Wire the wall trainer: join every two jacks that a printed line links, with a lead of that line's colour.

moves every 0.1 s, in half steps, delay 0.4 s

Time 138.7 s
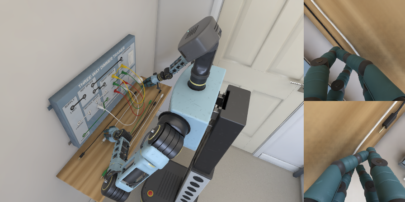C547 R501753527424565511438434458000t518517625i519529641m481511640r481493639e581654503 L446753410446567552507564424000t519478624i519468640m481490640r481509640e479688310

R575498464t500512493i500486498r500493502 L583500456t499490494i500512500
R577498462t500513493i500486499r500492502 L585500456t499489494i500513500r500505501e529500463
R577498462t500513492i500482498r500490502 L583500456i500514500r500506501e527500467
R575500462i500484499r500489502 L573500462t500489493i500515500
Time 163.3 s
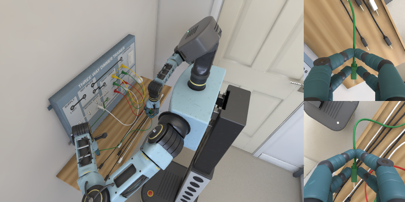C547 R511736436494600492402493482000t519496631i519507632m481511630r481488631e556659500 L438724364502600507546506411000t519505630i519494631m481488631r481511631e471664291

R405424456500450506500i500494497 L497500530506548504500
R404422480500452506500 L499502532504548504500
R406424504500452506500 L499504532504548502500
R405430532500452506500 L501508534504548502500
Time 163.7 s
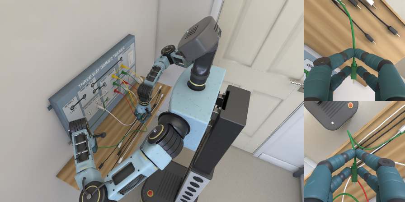C547 R496727420494599491411490455000t519495631i519507632m481512631r481488631e536659491 L436722368503600509519508402000t519505630i519494631m481488631r481511631e469665295

R409442554500450506500t500503498 L501510534504548504500
R418460574500454506500i500495497 L501508532504546504500
R430478580500460506500e506480510 L501506528504540504500
R450494569500470506500t500503499e508488510 L501504522504530502500
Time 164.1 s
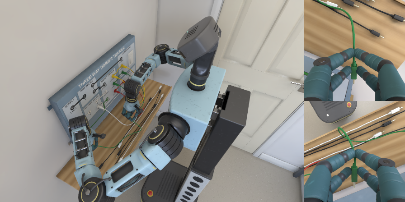C547 R478713415494599490430488429000t519495631i519507632m481512631r481488631e524651484 L435722373505599511488511401000t519505630i519494631m481488631r481511631e467667300

R469502549500480504500 L502504514502520502500
R485504528t500502499 L502502508
L502500502
hold
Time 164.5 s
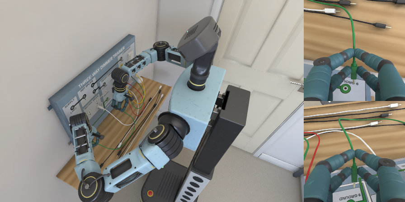C547 R464706427494599488451486414000t519495631i519507631m481512631r481488631e524648485 L435724379506599512463513408000t519505630i519494631m481488631r481511631e465668304

Ri500496498
hold
hold
hold
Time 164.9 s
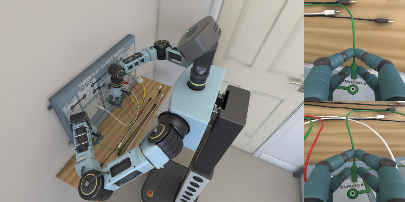C547 R461707431494599487457486411000t519494631i519507631m481512631r481488631e524648486 L434725380506599512457513411000t519505630i519494631m481488631r481511631e465668304

hold
Rt500502499
L504498500
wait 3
R498494508500498500500 L496494506500500498500
R492492516500496498500 L490490510498498496500
R490492518 L486490512
R490498514 L488494510
R492500508 L492500508
R494502504 L494502504500500502500
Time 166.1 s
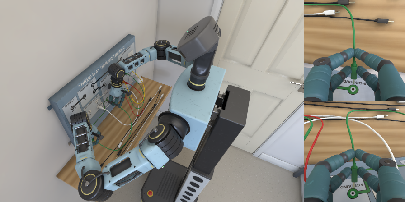C547 R461707432494599487457486411000t519494630i519507631m481512631r481488631e524647486 L435724380506599512457513411000t519505630i519494631m481488631r481511631e465668305

R494500502502500504500 L494502504502500504500
R496496502504502508500t500501499i500497498 L494500504504500508500
R496494504506502512500 L496500504506498510500
R500492504506502514500 L498498502506498512500
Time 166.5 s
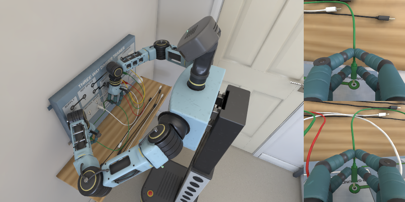C547 R459706434495599487458486410000t519494630i519507631m481512631r481488631e524647485 L432724382508599511458513410000t519505630i519494631m481488631r481511631e464668308

Rt500502499 L500498502506498510500
hold
Rt500507497i500489495m500488495r500512495
R500498500t500512494i500482491m500482491r500519491
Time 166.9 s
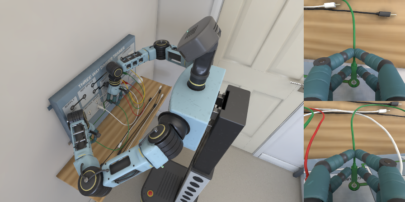C547 R457706435491599489458486410000t519494630i519507630m481512631r481488631e524647486 L431724382504599513458514410000t519505630i519494631m481488631r481511631e464668307

Rt500513494i500480490m500480490r500520490
hold
Rt500513495m500481491r500519491
Ri500480490
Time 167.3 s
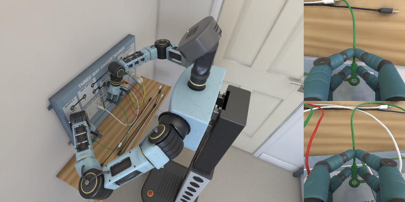C547 R457705435488599490458486410000t519495630i519507630m481512631r481488631e525647486 L431724383500599515458514410000t519505630i519494631m481488631r481511631e465668306

Rt500514494i500479490
hold
R498500504t500520488i500469480m500471483r500529483 L498498502t500483490i500528482m500531482r500469482
R492500508t500527481i500460468m500462472r500538472 L494500504t500476484i500537471m500540471r500460471
R486500510t500528481i500459468r500539472 L488500506t500475483i500537469m500541469r500459469
R484500510i500459467r500538471 L486500508
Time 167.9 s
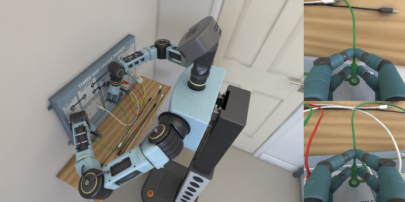C547 R457705435488599490458486410000t519496631i519507631m481511631r481489631e525647486 L430724383500599515458514410000t519505630i519494631m481488631r481511631e465668306

R484500510m500462471 L486500510
R486500510 L486500510
R484500510 L482500512
R484502510 L478500513
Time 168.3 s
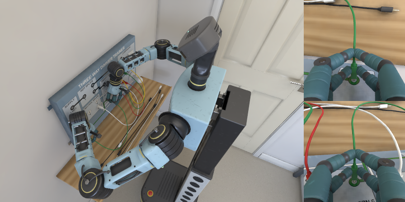C547 R456705435488599490458486410000t519497630i519506631m481511631r481490631e524647486 L429724383500599515458514410000t519504630i519495630m481489631r481510631e464668307

R482502510 L478500513
L480500511
R480502511 L482500510
R474502515m500462472 L486502508
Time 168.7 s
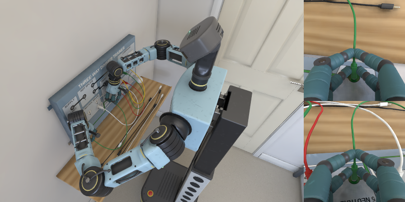C547 R455705436488599490458486410000t519497630i519506631m481511630r481489631e523647485 L428724384500599515458514410000t519504630i519495630m481489631r481510631e463669309

R472502515 L488502508
hold
R484502510 L490500508
R494500506 L496500504
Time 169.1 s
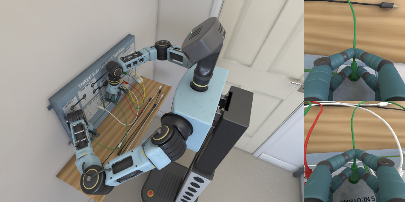C547 R455705436488599490458486410000t519497630i519506631m481511630r481489631e523647484 L428724384501599515458514410000t519504630i519495630m481489631r481510631e463669310

R502500502 L500500502
R508500498 L506500500
R510500498 L510500498
hold
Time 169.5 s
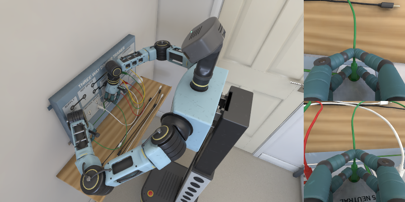C547 R454705436488599490458486410000t519497630i519506631m481510630r481489631e523647484 L428724384500599515458514410000t519504630i519495630m481489631r481510631e463669310

L508500498i500537470
hold
hold
Rt500524484i500463471m500465475r500535475 Lt500479486i500534474m500537473r500463473
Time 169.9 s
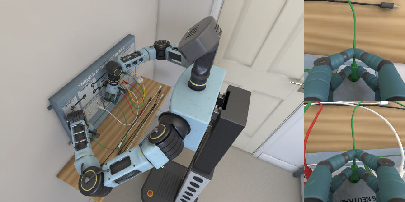C547 R454705436488599490458486410000t519497630i519506631m481511630r481489631e524647485 L428724384500599515458514410000t519504630i519495630m481489631r481510631e464669308

Rt500510493i500480486m500480488r500520488 Lt500492494i500518488m500522487r500478487
Rt500492499i500503497m500499498r500500498 Lt500508500i500496499m500501498r500500498
Rt500486501i500512500m500507501r500493501 Lt500513502i500487501m500493500r500508500
Rt500486502m500508501r500492501 Lt500513502i500485501m500493500r500508500
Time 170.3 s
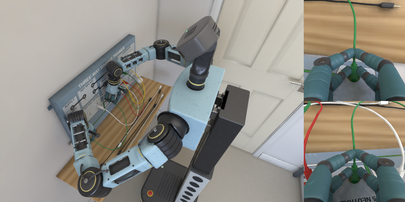C547 R454706436487599490458486410000t519497630i519506631m481511631r481489631e524647486 L428724384500599515458514410000t519504630i519495630m481489631r481510631e464668307

Rt500492502m500507501r500493501 Lt500508501i500489501m500493500r500508500
Rt500497500m500503500r500497500 Lt500502500i500496500m500497500r500503500
hold
Rm500499500r500501500 Lm500501500r500499500
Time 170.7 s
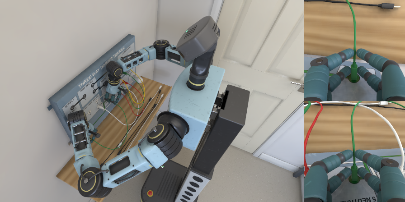C547 R455705436487599490458486410012t519485631i519514630m481516631r481484631e524647486 L429724383500599515458514410014t519516631i519486631m481484631r481516631e464669307

hold
hold
R504496500 L504496500
R506486500 L504486498
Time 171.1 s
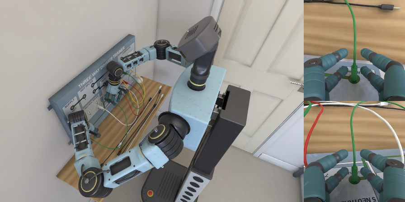C547 R455705436488599490458486410019t519482631i519517631m481519631r481481631e524647486 L429724383500599515458514410020t519518631i519482631m481481631r481519631e464669307

R512468500e502478506 L508466492
R520456489500506500500e502476506 L516456488498496500500e496480484
R527456465500514500500 L528458485498488500500
R542470437500524498500 L544470481498478498500
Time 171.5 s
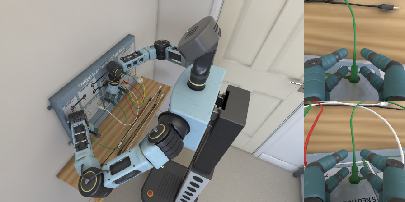C547 R455705436488599490458486410019t519482631i519518631m481518631r481482631e524647486 L429724383500599515458514410020t519518631i519482631m481482631r481518631e464668307

R558488413500534496500 L561478478498466496500
R574514410500542494500 L571490474498458496500
R590544420500546494500 L577502476496454496500
R599568445498546494500e504532498 L575514480496456496500
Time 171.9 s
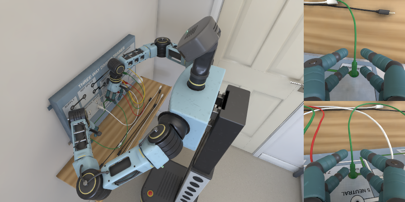C547 R459698432487599491452486413019t519482631i519518631m481518631r481482631e524643486 L432717381499599514463513408020t519518631i519482631m481482631r481518631e464666303

R603584471498544496500 L570524486496456496500
R604592495498542496500 L564532488496458496500
R604594515498540494500 L560538490496458494500
R601594531498540494500 L556540489496460496500
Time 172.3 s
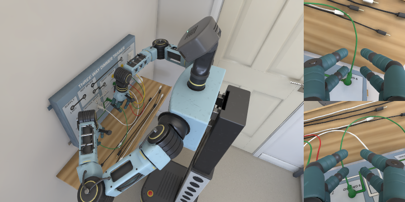C547 R470702419488599495435488425019t519482631i519518631m481518631r481482631e522645484 L442717377498599513484513402020t519518631i519482631m481482631r481518631e467665298

R599590545498540494500 L552542491496460496500
R597586556498540494500 L552544493496460496500
R592580568498540494500 L550546493498458496500
R588572582500542494500e597512546 L548546493498458496500
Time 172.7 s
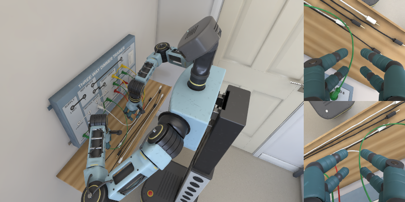C547 R488719419489599497417489446020t519482631i519518631m481518631r481482631e529654488 L454723375497599510512510401020t519518631i519482631m481482631r481518631e471668294

R584564592500542494500 L546544493496458498500
R579554602500542496500 L544544493496458496500
R575544610500542496500 L542542495496458496500
R567536618500542494500 L538540495496458496500
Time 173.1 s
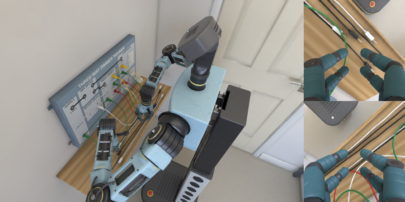C547 R502732428491600498407491464020t519482631i519518631m481518631r481482631e539659494 L461730374497600508532509406020t519518631i519482631m481482631r481518631e473670294

R561528624500542494500 L534538495496458498500
R553520627500542494500 L528534497496458498500
R549514631502542496500 L522530497498458498500
R543510633502542496500 L516526498498458498500
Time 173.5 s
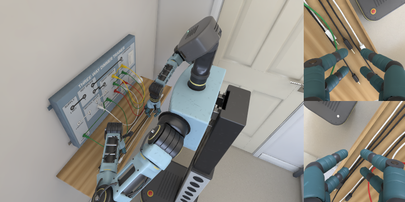C547 R515741445494600499401493488020t519482631i519518631m481518631r481482631e559658501 L468737373498600505554506416020t519518631i519482631m481482631r481518631e476675294

R541506633502540494500 L508522502498458496500
R535506629500538494500 L502520504498462496500
R529508619500534496500 L494514506498466498500e500512514
R524508597500528498500 L494510506498472498500e498508512
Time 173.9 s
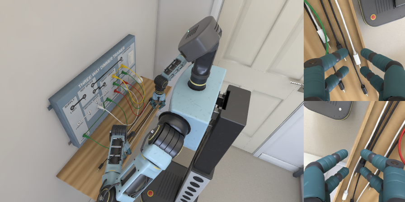C547 R525745469497600500401497515020t519482631i519518631m481518631r481482631e582650504 L473743372498600503575503434020t519518631i519482631m481482631r481518631e479679295

R516508570502520498500 L492506504498480500500
R511504542502512498500 L494504502498488500500
R505502520 L496500500500494500500
hold
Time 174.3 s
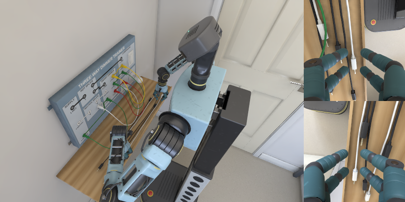C547 R530746489499600500406500535020t519482631i519518631m481518631r481482631e590646503 L472746373500600501587501451020t519518631i519482631m481482631r481518631e480682297

hold
L502500498
hold
hold
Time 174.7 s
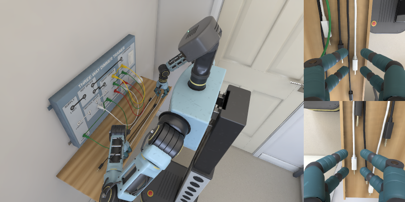C547 R531747495500600500408500540020t519482631i519518631m481518631r481482631e591645502 L472747374500600500590500456020t519518631i519482631m481482631r481518631e480682298

hold
R500498496 L500500496
hold
hold
L500500498
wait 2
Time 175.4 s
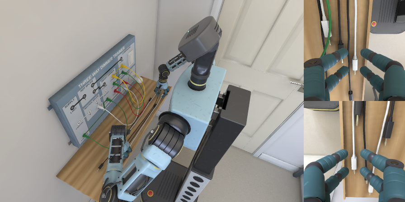C547 R531747495500600500408500540020t519482631i519518631m481518631r481482631e591645502 L472747374500600501590500456020t519518631i519482631m481482631r481518631e480682298

R500504498496500496500t500502499i500495498m500495498r500505498 L502514496502500498500t500498499i500503499m500504499r500496499
R500506498492500488500t500511496i500481493m500481493r500519493 L502526494506500498500t500489496i500517494m500518493r500483493
R500512498487500480500t500504499i500492498m500492498r500508498 L502534492t500497499i500505498m500506498r500494498
R500516500483500474500t500513495i500481491m500481491r500519491e448518509 L502530494504500498500t500488496i500518492m500518492r500482492
R498524500483500476500t500496503i500509504m500508504r500492504e442518509 L508520494t500500501i500502501m500501501r500499501
R498528500487500480500i500511504 L512510494t500505503i500492504m500491504r500508504
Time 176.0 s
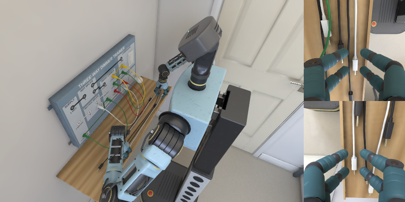C547 R531747495501600500408502540016t519483630i519515630m481516630r481484630e591645502 L472748374501600501590500456017t519517630i519483630m481484630r481517630e480682298

R500526500t500494503
R502518498m500505501r500495501 L506500496500500498500
R500510498 L502502496494500490500m500494502
R496504500 L500504498489500478500m500495502
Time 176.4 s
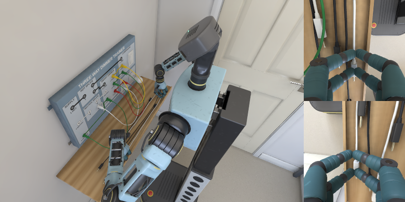C547 R531751495516598489410519539006t519487630i519510629m481510630r481490630e581649504 L472753373502600503590500456002t519511629i519493628m481492628r481508628e482683297

R494500500 L498506500485500470500
R492500502 L496508500485502468500
R492498502 L500508500489502476500
R490498502 L502506498494500486500
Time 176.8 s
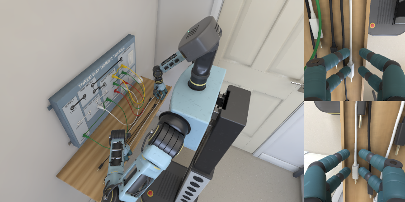C547 R531754495519598488410522538014t519485631i519515631m481515631r481485631e579650504 L473753372504600502590497456014t519515631i519485631m481485630r481515631e482683297

R494498502 L498504500
L492500502m500500501
R502500498502500510500 L488502504
R502502498506500518500 L488500506m500500501
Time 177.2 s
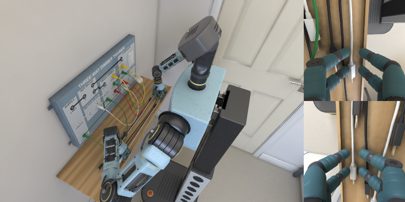C547 R529754495519598488410522538014t519485631i519515631m481515631r481484631e577650504 L473754373520598493587479456015t519515631i519484631m481483631r481515631e479685303

R504504498507500526500 L488500504
R506504496507500528500 L492500504m500497501
R506504496505502526500 L494500502
R504504496503502520500m500501501
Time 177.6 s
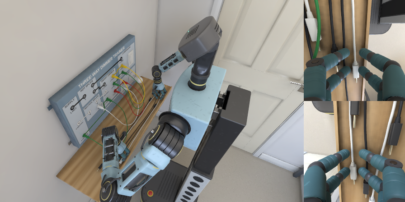C547 R529754496516598489410519539014t519485631i519515631m481515631r481484631e577650504 L471754373521598493588478457015t519515631i519485631m481486631r481515631e479685304

R502504498502500512500 L500502498506500508500m500496500
L502504498510500518500
R502502498500500502500m500502501 L504506496513500524500
L504506496513500526500
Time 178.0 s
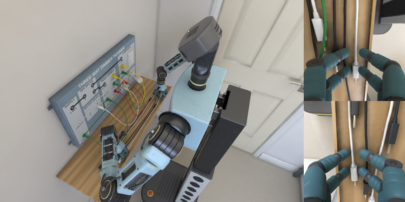C547 R529755496501600493408504539014t519485631i519516631m481515630r481484631e584648504 L470754374521598493588478457015t519515631i519484631m481486631r481515631e478685305

Rm500503501 L504506496511500522500m500497501
Rr500500501 L504506498510500518500
Lm500497501
Rm500503501
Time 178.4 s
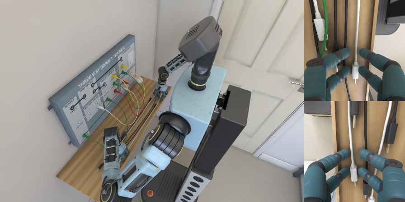C547 R529755495497600494408500540014t519485631i519515631m481514631r481484631e587648503 L470754374510600499589491456014t519515631i519485631m481485631r481515631e480684301

Li500498501
Rm500503501
hold
Rr500499501
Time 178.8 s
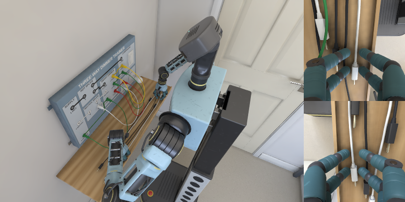C547 R529755495497600494408500540014t519485631i519515631m481515631r481485631e587648503 L470755374502600504590500456014t519515631i519486630m481485631r481515631e482684298

Rt500505500i500496500m500496500r500505500 Lt500494500i500503501m500503501r500495500
L500502498504500498500m500504501
Rt500505500i500496500m500495500r500505500 Lt500494500i500504500m500504500r500495500
Rt500505500i500495500m500495500r500503500 L502504498504500496500t500494500i500505500m500501500r500500499
Rt500505500m500500499r500501500 L502504498t500494500i500505500r500501500
R500504500t500505499i500495500m500500499 Lt500494500i500505500
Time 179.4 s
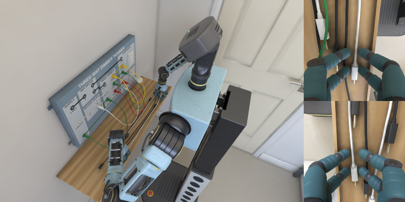C547 R529754495497600494408500540009t519488631i519513631m481514631r481487631e587648503 L470755374502600504590500456008t519511631i519487631m481486631r481513631e482684298

Rt500506499i500495500 Lt500494500i500505500
Rt500505500i500495500 Lt500495499i500506499
Rt500505500i500494500 Li500507499
Ri500493499m500500501 Li500508499
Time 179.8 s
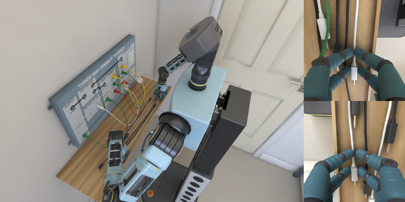C547 R529754495498600494408500540000t519494631i519509631m481513631r481487632e587648503 L470754374503600506590500456000t519505632i519491632m481487631r481513631e482683297

R500500500t500503499m500499500 L502500498t500494497i500508496m500505498r500495498
R500492500t500507497i500490496m500494498r500508498 L502492498t500488494i500515492m500512495r500488495
R500482500t500512494i500484491m500487494r500515494 L502482498t500484491i500522487m500519491r500481491
R500468498t500516491i500477487m500480491r500521490 L502468498t500484491i500523487m500519491r500481491
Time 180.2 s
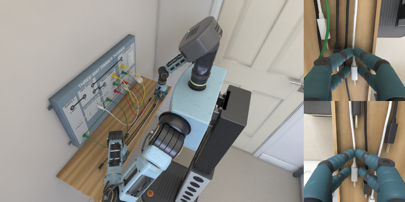C547 R529754495498600494408500540000t519495632i519508633m481513631r481487631e586648503 L470754374503600506590500456000t519504633i519492633m481486631r481513631e482683297

R502468496t500516491i500477487m500480491 L502468498
hold
R500490498t500515492
R500496500 L500498498
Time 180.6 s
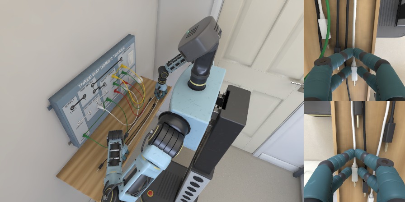C547 R529752496497600493408500540000t519496632i519507632m481512631r481489631e588647503 L470752374503600506590500456000t519503632i519493632m481488630r481511630e481682296

hold
hold
hold
R498484496500496502500 L506498496502504502500
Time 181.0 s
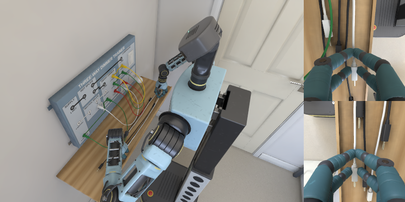C547 R529750495497600493408500540000t519497632i519507632m481512631r481489631e589646503 L470750374503600506590500456000t519503632i519493632m481488630r481511630e481682296

R492466492500492502500 L508496494504508502500
R482434486500486506500 L514492490506516504500
R475406479498478508500 L516490488510522504500t500485492
R467382475498474510500 L516486486512528504500
